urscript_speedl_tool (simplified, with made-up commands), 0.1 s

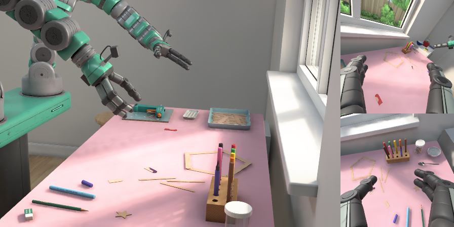R -91 280 1080, 71 70 -6, -19 11 -97, 81, tips 0 -54 146, 12 44 146, -12 44 146. L 21 265 1723, 45 26 -86, -78 -35 -51, 126, tips 0 75 145, 12 -74 147, -12 -74 147. Camera 545, 1 27 96, 100 -3 0

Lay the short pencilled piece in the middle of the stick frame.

right: speedl(in_tool([-0.108, -0.046, 0.060, 0.06, -0.06, -0.18]), a=5)
right: rq_move(129)
right: set_thumb([0.000, 0.030, 0.000])
right: set_index([0.000, -0.046, -0.051])
right: set_middle([0.000, -0.046, -0.051])
left: speedl(in_tool([0.000, 0.000, 0.000, 0.00, 0.00, 0.00]), a=5)
left: rq_move(0)
left: set_thumb([0.000, 0.000, 0.000])
left: set_index([0.000, 0.000, 0.000])
left: set_middle([0.000, 0.000, 0.000])
